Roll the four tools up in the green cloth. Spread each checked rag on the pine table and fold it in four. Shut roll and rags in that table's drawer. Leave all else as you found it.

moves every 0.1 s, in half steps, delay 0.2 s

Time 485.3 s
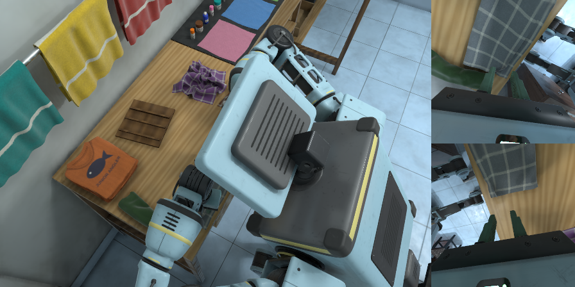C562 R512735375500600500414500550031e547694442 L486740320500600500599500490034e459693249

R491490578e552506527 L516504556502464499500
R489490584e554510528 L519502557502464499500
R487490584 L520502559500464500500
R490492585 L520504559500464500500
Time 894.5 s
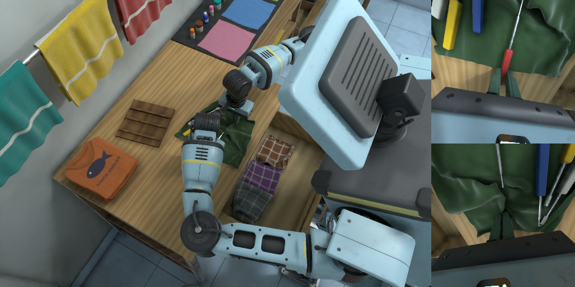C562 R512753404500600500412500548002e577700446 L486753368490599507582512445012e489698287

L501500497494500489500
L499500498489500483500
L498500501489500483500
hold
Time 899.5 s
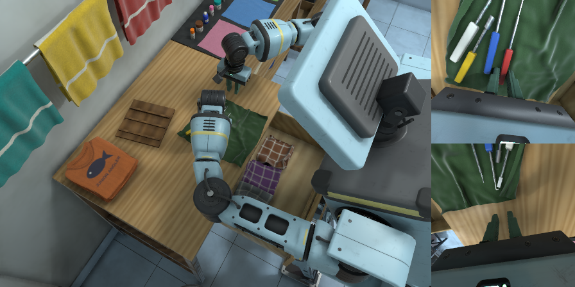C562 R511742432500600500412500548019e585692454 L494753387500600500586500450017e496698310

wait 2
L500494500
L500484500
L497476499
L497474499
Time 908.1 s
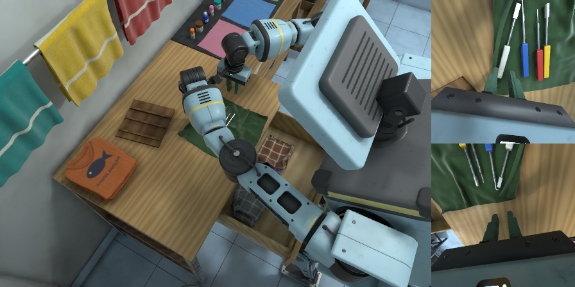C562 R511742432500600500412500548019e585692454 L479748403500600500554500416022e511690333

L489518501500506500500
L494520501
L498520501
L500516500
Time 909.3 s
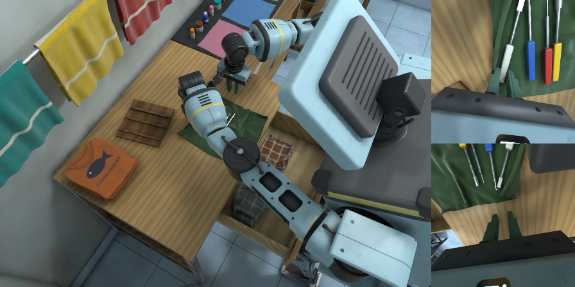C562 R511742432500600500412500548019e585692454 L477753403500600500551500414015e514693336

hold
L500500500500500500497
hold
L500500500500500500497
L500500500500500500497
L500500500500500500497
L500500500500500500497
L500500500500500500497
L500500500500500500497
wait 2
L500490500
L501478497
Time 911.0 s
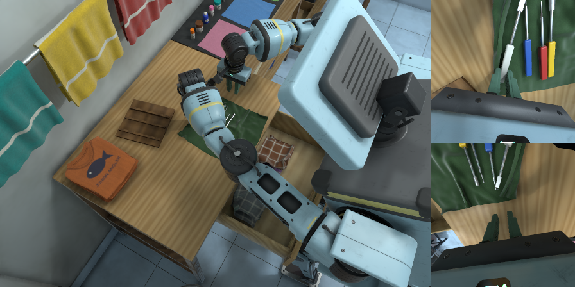C562 R511742432500600500412500548019e585692454 L478748402500600500553500415012e511691333

L526498468500468500500
L534498458500466500500
L538498457501466497500
L539498458501468497500
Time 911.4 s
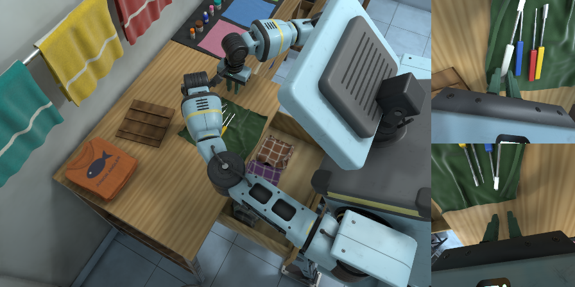C562 R511742432500600500412500548019e585692454 L484747395499600500572501430012e501692321

L532500467499468498500
L522502477499468498500
L512508489499480498500
L504512495
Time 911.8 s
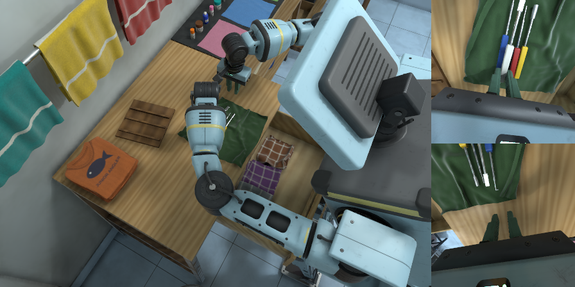C562 R511742432500600500412500548019e585692454 L490747389500600500585500447012e496694312

L502516499
L502516499
hold
hold
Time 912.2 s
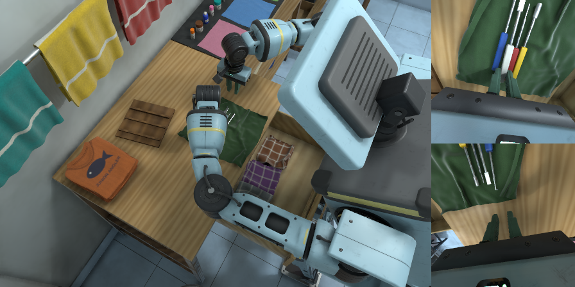C562 R511742432500600500412500548019e585692454 L490750388500600500586500450012e496696311

hold
L502494499
L507490496
L519490489
L531496481e489496481
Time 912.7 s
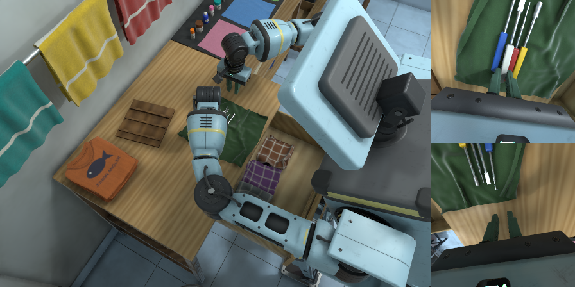C562 R511742432500600500412500548019e585692454 L491750388500600500586500450012e496696311

L534500479
L531500481
L519502489500500500500
L507506496
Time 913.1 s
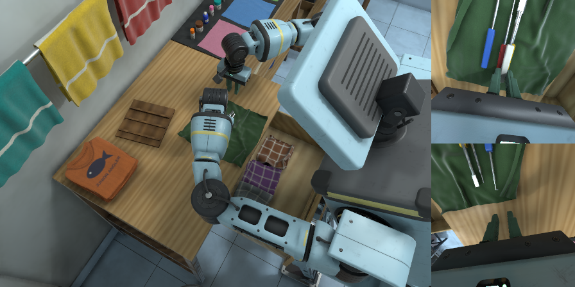C562 R511742432500600500412500548019e584693454 L497749384500600500586500450012e494696307

L502508499
L502508499
hold
L500502500
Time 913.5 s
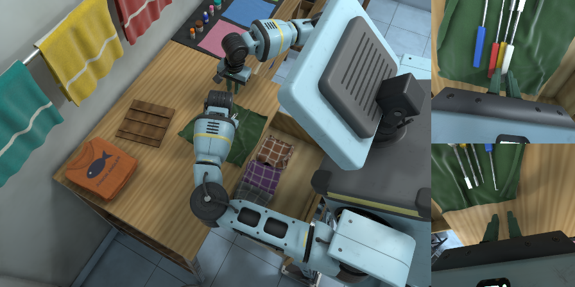C562 R511742432500600500412500548019e584693454 L499750383500600500586500450012e494697306

hold
hold
hold
L500502500500500500505
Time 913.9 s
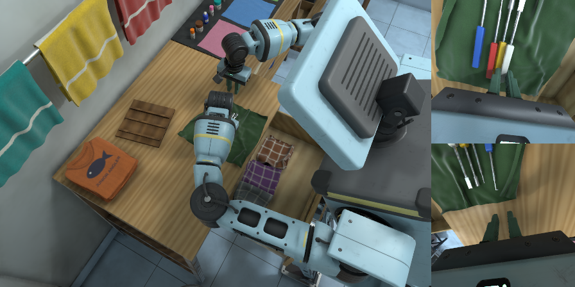C562 R511742432500600500412500548019e585693454 L499750383500600500586500449012e494697306

hold
hold
hold
L500500500500500500505
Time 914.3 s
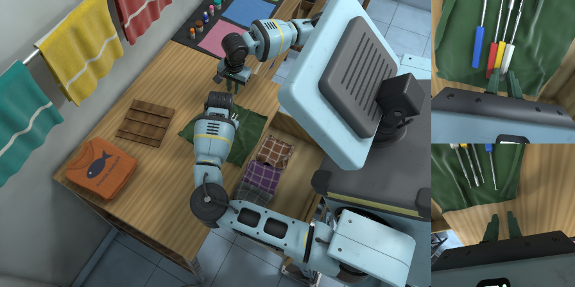C562 R511742432500600500412500548019e584693454 L499751383500600500586500449017e494697306

hold
L498498501
L497492504
L495486507
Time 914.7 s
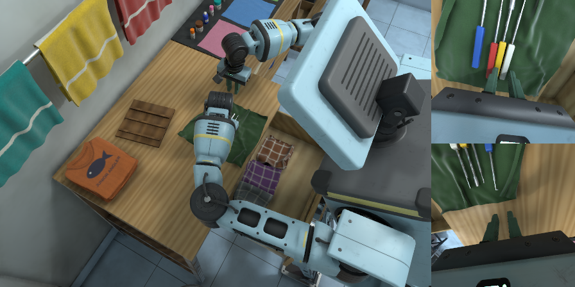C562 R511742432500600500412500548019e584693454 L499751383500600500586500449022e494697306

L486488517500502500500
L479496528500504500500
L473500538500506500500
L468500542500506500503
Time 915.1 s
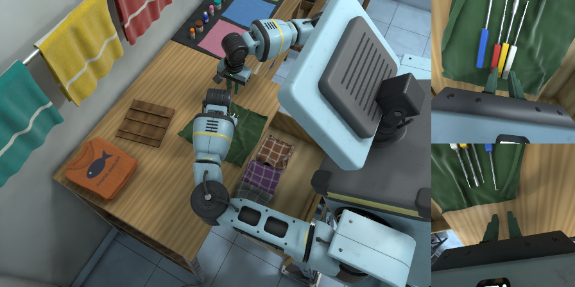C562 R511742432500600500412500548019e584693454 L496749387500600500586500448022e495696310

L473500538501504502500
L481500528501504502500
L490500515
hold
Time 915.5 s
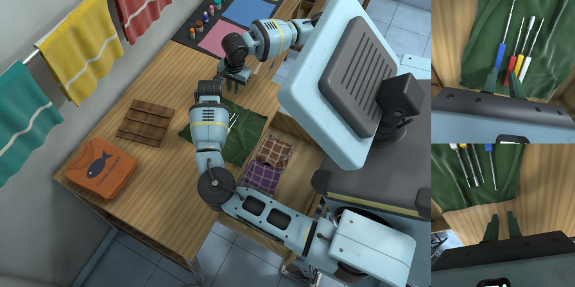C562 R511742432500600500412500548019e584693454 L491749394500600500584500445025e499695318

hold
hold
hold
hold
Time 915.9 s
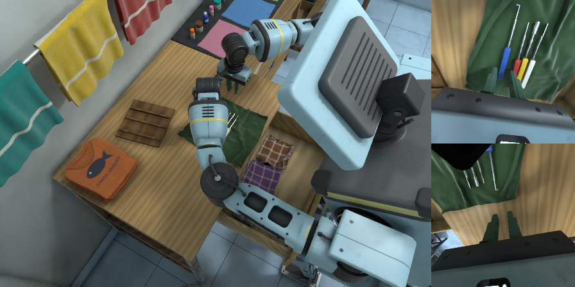C562 R511742432500600500412500548019e584693454 L490749395500600500583500445025e500694319

L498506501500502500496
L496512502500504500500
L498516501
L498516501
L500516500
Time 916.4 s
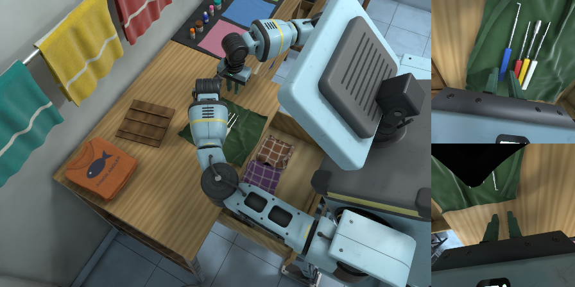C562 R511742432500600500412500548019e584693454 L489751395500600500582500443021e500696319

L500512500
L500506500
L500502500500500500497
L500500500500502500496
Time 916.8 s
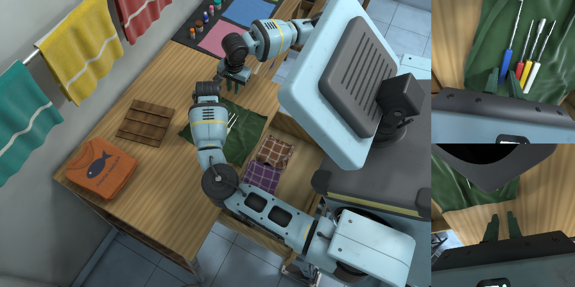C562 R511742432500600500412500548019e584693454 L489753395500600500582500443021e500697319

L500500500500502500496
L500500500500500500495
hold
hold
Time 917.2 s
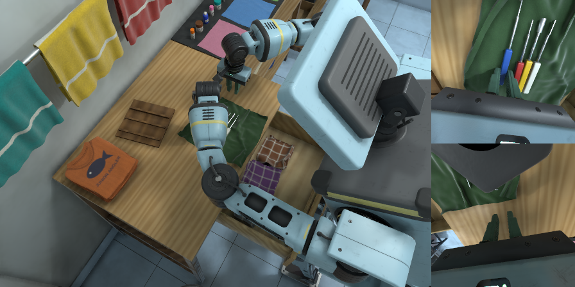C562 R511742432500600500412500548019e584693454 L489753395500600500582500443013e500697319

L500500500500500500497
L500500500500500500497
L500500500500500500497
L500500500500500500497
L500500500500500500497
L500500500500500500497
L500500500500500500497
L500500500500500500497
L500500500500500500497
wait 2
L500488500
L499478498
L501474497
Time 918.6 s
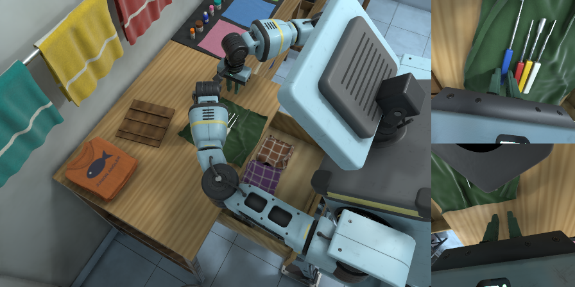C562 R511742432500600500412500548019e584693454 L489752395500600500582500443012e500697319

L502476495
L507482487500498500500e490488485
L514492479500494500500e485492476
L521498468500494500500
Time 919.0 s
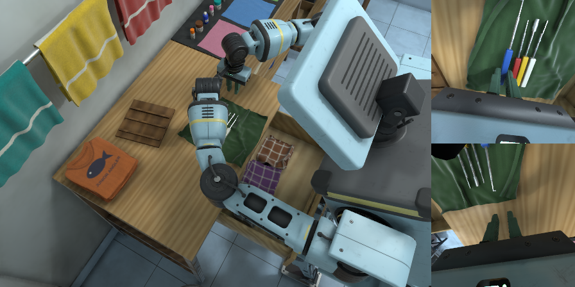C562 R511742432500600500412500548019e585693454 L490747393500600500583500444012e499694317

L527498462500494500500
L525498466499494498500
L519500476499494498500
L511506487
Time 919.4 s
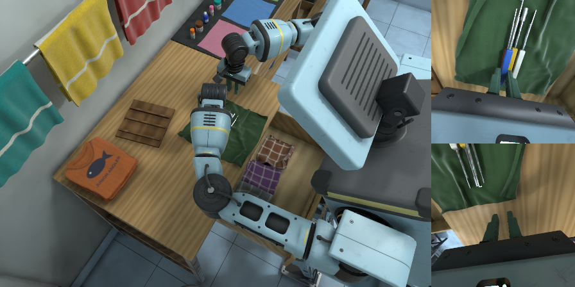C562 R511742432500600500412500548019e585693454 L495747386500600500585500447012e495695309

L504512495
L502514499
L500514500
hold
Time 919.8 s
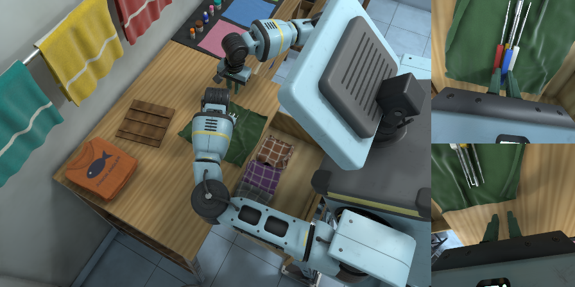C562 R511742432500600500412500548019e585693454 L497749385500600500586500449012e494696308

L500502500
hold
L500500500
L500500500500500500505
R504500495
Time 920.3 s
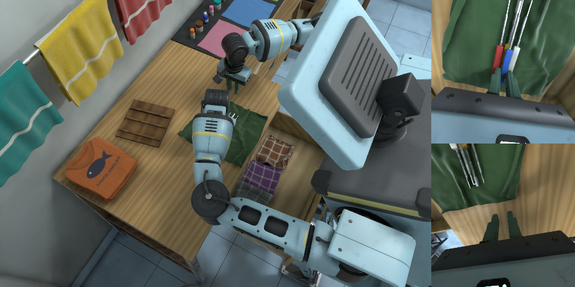C562 R511742432500600500412500548019e585693454 L497750385500600500586500449012e494697308

R510502490500502500503 L500500500500500500509
R518504483
R525504475 L500498500
R533504468 L500490500
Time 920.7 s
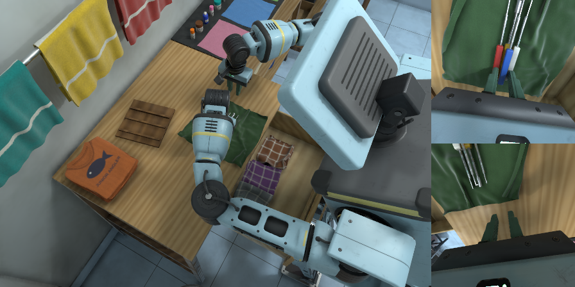C562 R513743430500600500413500548022e586693455 L497750385500600500586500449022e494697308

R537506464500502500500 L501480497
R541506459e516502509 L503474496
R545506457e516500509 L505476493500500500503
R545508457 L513488482
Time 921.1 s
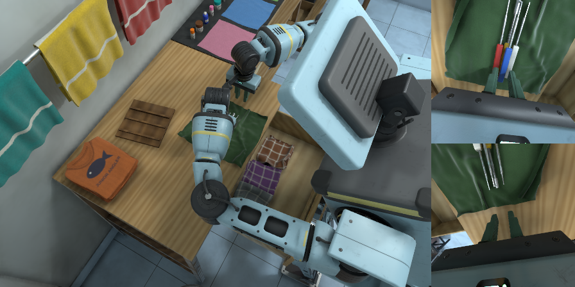C562 R522744421500600500413499549022e590694457 L497746384500600500586500449022e494695308

R544508455499502498503 L520500466
R542506456 L534508450
R538506461 L544510435e483508443
R535506467 L550512429e484506442
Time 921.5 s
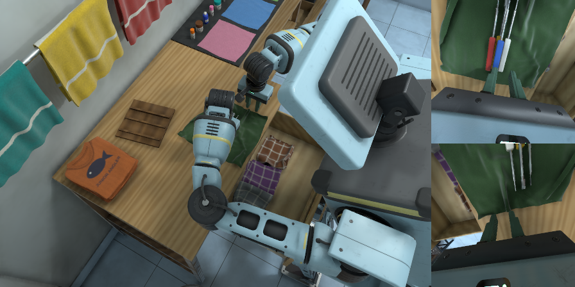C562 R532746411500600500413500550025e592696458 L503746375500600500586500449025e492696301

R530504472500502500500 L549512432
R521504480 L539510447
R512502489 L526506463
R504502495 L513504482
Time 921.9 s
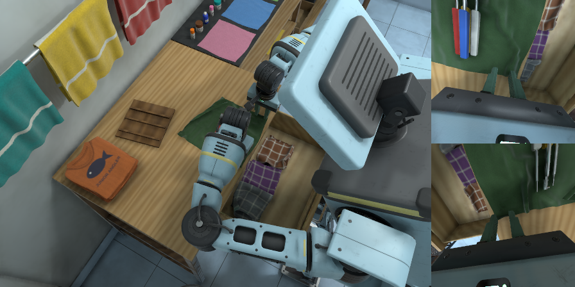C562 R537747406500600500414500551025e594697458 L512748362500600501586500449025e489698290

R502500499
hold
L500500500
R500500500
R501506497 L504506498
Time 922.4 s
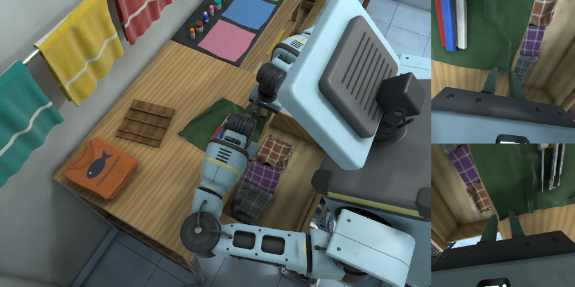C562 R538747406500600500414500551025e594697458 L513748361500600500586500449025e489698288

R502514495500500500497 L505514497500500500497
R503522494 L507522496
R505526493 L509526495
R505524493 L511524496
R504518495 L508518498
